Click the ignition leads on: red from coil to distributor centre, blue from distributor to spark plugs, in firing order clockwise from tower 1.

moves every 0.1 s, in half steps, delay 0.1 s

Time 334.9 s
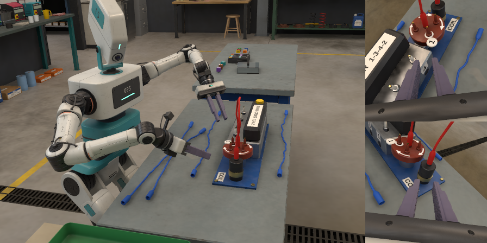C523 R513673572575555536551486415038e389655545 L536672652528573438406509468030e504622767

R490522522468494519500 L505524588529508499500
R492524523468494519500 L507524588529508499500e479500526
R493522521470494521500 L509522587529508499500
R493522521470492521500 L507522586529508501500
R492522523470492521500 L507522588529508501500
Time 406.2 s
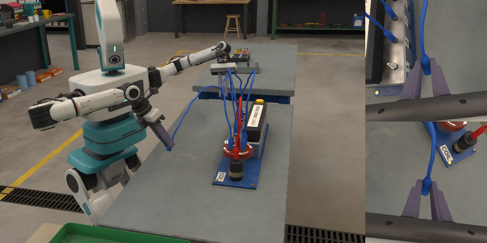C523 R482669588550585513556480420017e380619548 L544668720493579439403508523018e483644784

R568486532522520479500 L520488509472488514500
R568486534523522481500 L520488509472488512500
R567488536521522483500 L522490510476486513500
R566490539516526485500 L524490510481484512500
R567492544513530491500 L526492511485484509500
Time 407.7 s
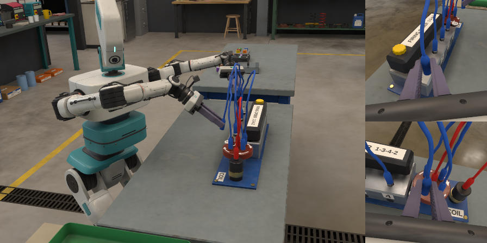C523 R535665621577561482478499403017e433615578 L565664721515544411403491479018e480649784

R533512492497504487500 L513512439495496488500
R527510492497504489500 L511510449496498491500
R518506494498504491500 L507506465498498493500
R511504497 L504504476497498495500
R506502500500500498500 L501502488
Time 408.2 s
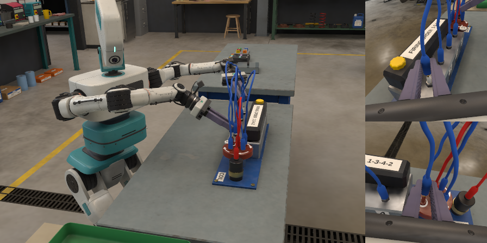C523 R544667620583551476473500404017e437620582 L568667707522539410403499476018e481650784

hold
L500500500
hold
hold
hold
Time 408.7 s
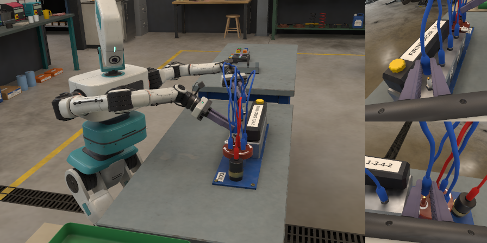C523 R544667620583550476473500404017e437620582 L568667706523538410403500476018e480651784

hold
R499502498498502493500 L500504500
R499508498498502485500 L502510500
R498516500497500481500 L502516500499502498500
R499520498497500481500 L502520500
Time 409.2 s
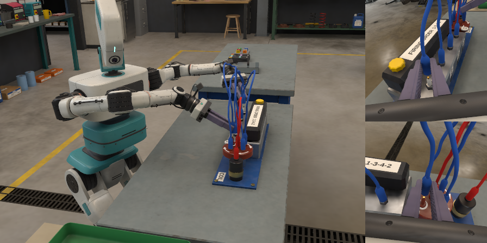C523 R544668619585546475472501404017e437622581 L568668706523538410403500476018e480651784

R500524500497500487500 L502526500
R500526502 L500528500
R500532502e503512503 L500530500e494514499
R500536500 L500534500
R502546499501500504500 L500542500504500501500
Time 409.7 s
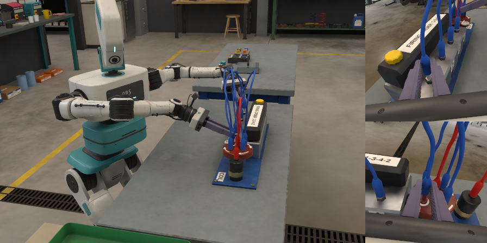C523 R544675620589537475472502404017e438628581 L568675706522537410403501476018e480653784

R502558499503500511500 L502556500511500505500
R504560499504500516500 L502556499513500505500
R504566499506500518500 L502562499515500506500
R502566499 L502554499
hold
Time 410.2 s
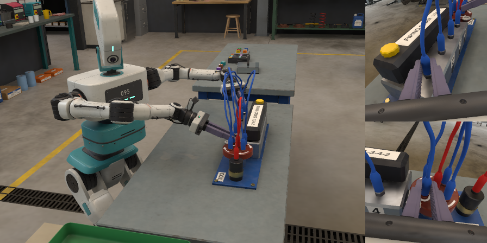C523 R544678619589537474472502404017e439631581 L568679706524537410403503476018e481653783

R502558499
R502554499 L502552499
R502540499501500511500e501500502 L502538499509502506500
R500522498500500506500e498490500 L502522500505502505500
R500508500501500504500 L502508500503500503500
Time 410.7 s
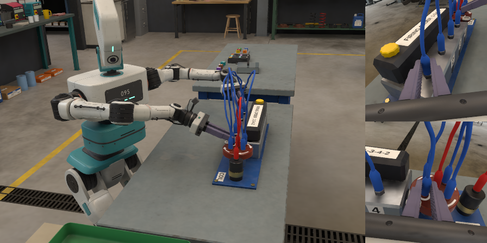C523 R544679619590537475472502404017e439631581 L568679706523537410403502476018e481653783

R500498500500500502500 L502498500501500502500
R500494500500500500500 L502496500500500500500
hold
hold
hold
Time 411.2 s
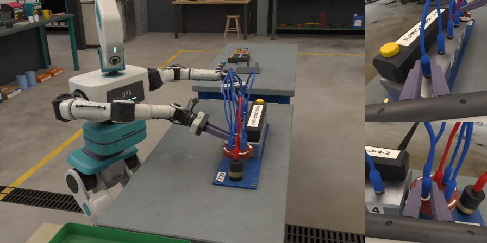C523 R544679619589537475472502404017e439630581 L568679706522537410403501476018e480654784

R500494500499500498500
R500494500499500498510 L502496500498500500510
R500494500499500498508 L502496500498500500508
hold
hold
R498506500
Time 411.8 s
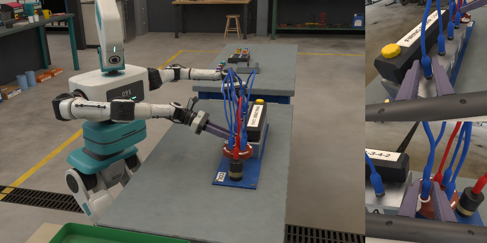C523 R544678619590536475472502404025e439629581 L569678706522536410403501477026e480653784

hold
R494502500 L497500505
R489498503 L495496511
R480492505 L494492523
R467488508 L491488537
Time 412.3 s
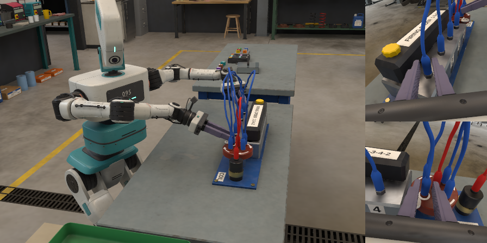C523 R542678620590536475472501404025e439629580 L568677707522536410403501476026e480653784

R458484512 L486484554
R455482513 L482480570e474504506
R456482510500500502500 L481480584502500500500e478504505
R457484508501500504500 L479484592506500501500
R452486502504500509535 L479488598510500502535
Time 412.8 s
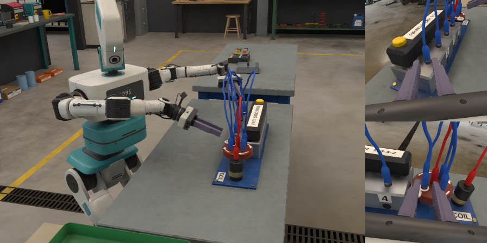C523 R531673623589537475472501404025e436626577 L564673726523537410403501476026e474654785

R438490499504500517500e474468479 L482490603517500504500
R431494495505500522500e470464478 L488494598521500505500
R430498493504500524500e469468478 L491496586523500508500
R442500494505500522500 L495498567521500507500
R457500497502500515500 L496498547516500504500
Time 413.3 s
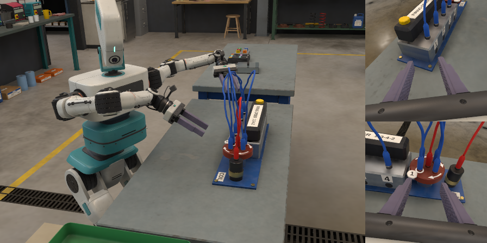C523 R514671622582553477473500404060e429618572 L560670751521553418403500476060e474647786

R476500498502500509500 L499500527510500502500
hold
hold
hold
hold
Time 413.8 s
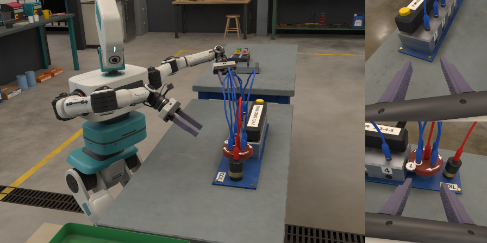C523 R509671621579557478473500404060e426616569 L560670756520558421403500476061e476644786

hold
R500500500
hold
hold
hold
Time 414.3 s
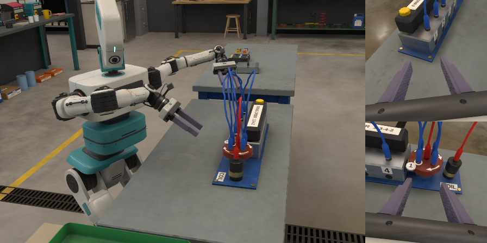C523 R509671621579557478473500404060e426616569 L560670756520558421403500476061e476644786

hold
hold
hold
hold
hold
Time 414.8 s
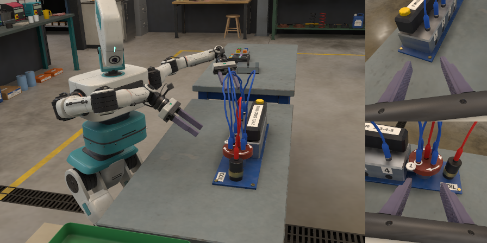C523 R509671621579557478473500404060e426616569 L560670756520558421403500476061e476644786

done
